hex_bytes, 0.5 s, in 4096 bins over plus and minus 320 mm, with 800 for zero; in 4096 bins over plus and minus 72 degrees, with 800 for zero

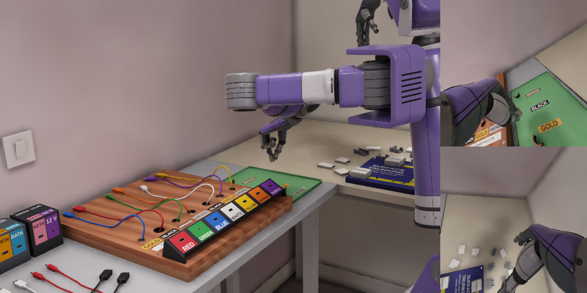R 519 208 1940, 9 88 -47, -22 47 85, 96, tips 15 -12 123, 21 106 124, 4 106 125, -13 107 122. L 141 518 1584, -4 100 3, 87 5 -49, 0, tips 15 -41 124, 16 -54 125, 7 -44 67, -10 -41 60. Base. Camera 645, -1 29 96, 100 5 0

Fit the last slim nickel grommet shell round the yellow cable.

80080080080080080000080080080080080080080080080080080080054B6F27B988D7F5775FFF800800800800800800800800800800800800800800800
